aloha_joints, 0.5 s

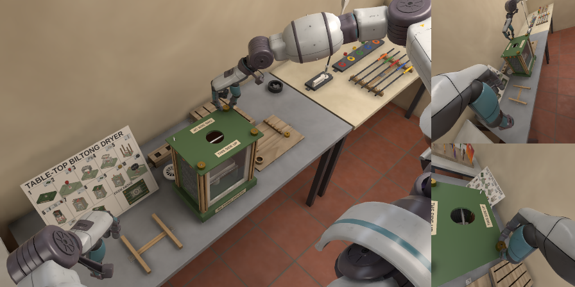R joints 107 41 -115 92 93 -35 6, 756 -115 300, -1 -1 -100, 71 71 -2, 7, tips 13 37 153, 30 74 155, 9 56 87. L joints 55 105 -50 114 122 -54 -41, 458 520 439, 0 0 -100, -70 71 0, 77, tips 21 -9 154, 30 -106 155, 6 -107 154. Torso joints 563. Base. Camera 11 572 1241, 50 -43 -75, -65 -76 0
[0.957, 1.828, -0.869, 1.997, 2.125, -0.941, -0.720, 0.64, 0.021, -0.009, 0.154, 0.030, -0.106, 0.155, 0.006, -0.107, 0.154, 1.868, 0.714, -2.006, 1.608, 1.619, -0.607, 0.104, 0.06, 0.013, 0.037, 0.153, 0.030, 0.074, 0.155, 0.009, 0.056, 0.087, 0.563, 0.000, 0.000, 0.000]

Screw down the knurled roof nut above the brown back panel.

[0.957, 1.828, -0.870, 1.997, 2.126, -0.941, -0.721, 0.64, 0.021, -0.009, 0.154, 0.030, -0.106, 0.155, 0.006, -0.107, 0.154, 1.869, 0.714, -2.007, 1.610, 1.617, -0.608, 0.107, 0.13, 0.021, 0.031, 0.153, 0.024, 0.080, 0.155, 0.009, 0.056, 0.086, 0.563, 0.000, 0.000, 0.000]
